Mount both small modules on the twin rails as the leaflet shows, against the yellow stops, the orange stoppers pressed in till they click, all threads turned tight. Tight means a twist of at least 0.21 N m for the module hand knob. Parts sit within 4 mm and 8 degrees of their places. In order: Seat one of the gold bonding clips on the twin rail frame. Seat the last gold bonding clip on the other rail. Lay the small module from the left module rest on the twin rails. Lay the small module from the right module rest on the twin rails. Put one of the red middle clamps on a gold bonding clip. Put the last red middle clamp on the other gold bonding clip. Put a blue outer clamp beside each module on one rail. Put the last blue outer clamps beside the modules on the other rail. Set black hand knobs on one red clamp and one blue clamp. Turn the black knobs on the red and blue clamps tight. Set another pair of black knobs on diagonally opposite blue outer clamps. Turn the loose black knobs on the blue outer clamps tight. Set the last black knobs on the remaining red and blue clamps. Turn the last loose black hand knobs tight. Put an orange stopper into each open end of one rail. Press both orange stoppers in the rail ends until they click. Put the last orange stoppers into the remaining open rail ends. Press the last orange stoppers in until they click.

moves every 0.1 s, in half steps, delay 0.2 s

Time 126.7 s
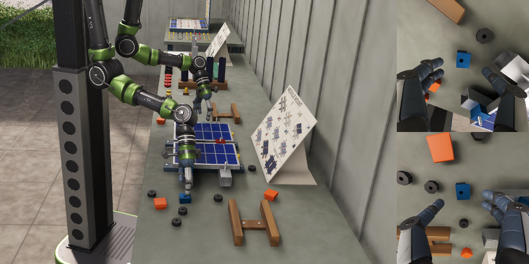C525 R494697571500600500485500599070t500456645i512543646m488543647e418618628 L511697734500600500552500415071t500544645i512457646m488457646e421616734

hold
R497514501500502500500t500509500i500491500m500492500 L499516502500502500500t500491500i500509500m500509500
R496532500t500512500i500488500m500488500 L500532500t500488500i500512500m500512500
R496548500500504500500t500512500i500488500m500488500 L500548500t500488500i500512500m500512500
R497552501t500512500i500488500m500488500 L501552498501502498500t500488500i500512500m500512500
R497542501t500512500i500488500m500488500 L500544500t500488500i500512500m500512500
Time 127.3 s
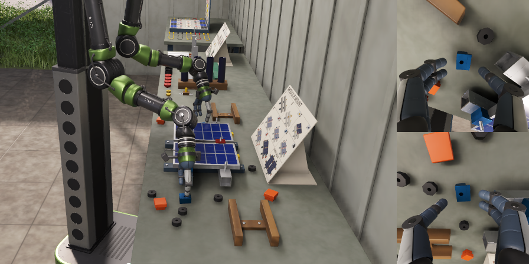C525 R494701571500600500486500599051t500466645i512533647m488534647e419617627 L511701734500600500552500414051t500535645i512466646m488466646e423616734

R497528501500500500500t500512500i500488500m500488500 L497528501t500488500i500512500m500512500
R497514501t500502500i500498500m500498500 L499514502500500500500t500498500i500501500m500501500
Rt500508497i500494498m500494498 Lt500494498i500504499m500504499
Rt500516493i500488495m500488495 Lt500486495i500510497m500510497
Rt500522490i500483494m500483494 Lt500478491i500518494m500517494
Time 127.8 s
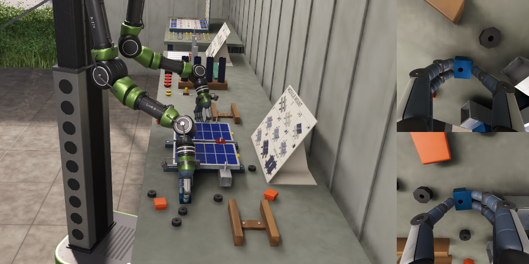C525 R494707571500600500487500599031t500476646i512524647m488524647e421617626 L512707734500600500551500414031t500525646i512476647m488476647e425617735

Rt500521492 Lm500517494
Ri500482494m500483494 Lt500479492i500519494m500518494
Rm500482494 L497498501
hold
R499486502 L497490501
R499464502 L498474499
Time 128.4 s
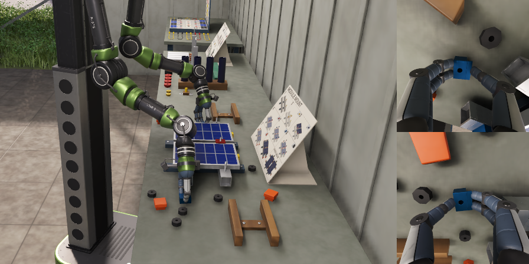C525 R494707571500600500487500599027t500478644i512523646m488523646e422617626 L512707734500600500551500414027t500521644i512477646m488477646e425617735

R508432510 L499450497500502500500
R522402522500502500500 L503424490500504500500
R547390542500504500500 L512406477500512500500
R571396564500506500500 L523400458500522500500
R593418579502508501500 L535408437500534500500
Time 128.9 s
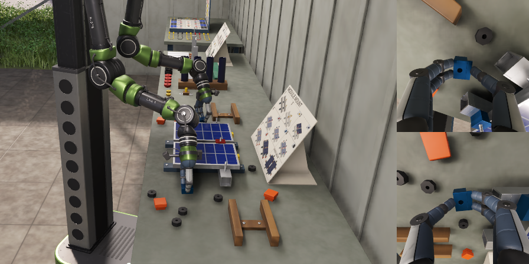C525 R497693574500600500488500599027t500478644i512522646m488523646e419618628 L512696732500600500549500413027t500521644i512477646m488477646e422616735

R609438591502508501500 L545424417500544500500
R613458596502510501500 L548446408499550502500
R614472598500510500500 L550464404497550501500
R599484587500508500500 L544478415497546501500
R577496570500506500500 L534490432498536499500
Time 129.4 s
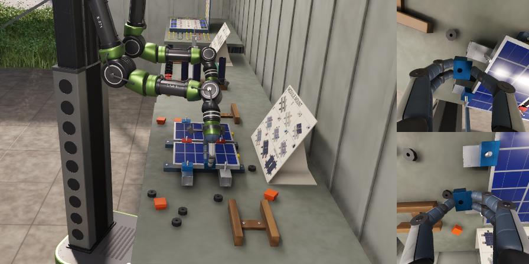C525 R519681592500600500494500600027t500478644i512522646m488523646e434614628 L522682716500600501520501402027t500521644i512477646m488477646e432618739

R548502545 L521498457500524500500
R522502522 L509500477
hold
R499498502501500498500
L497498501498500499500
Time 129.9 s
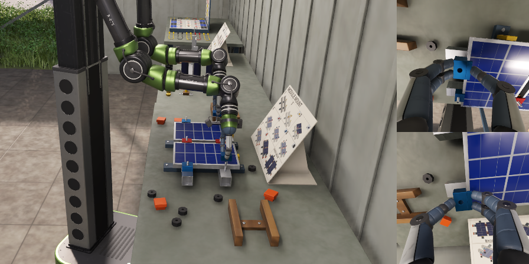C525 R530681602499600500497500600027t500478644i512522646m488523646e445611629 L527681706500600501503501400027t500521644i512477646m488477646e441618738

hold
hold
L500500500
hold
hold
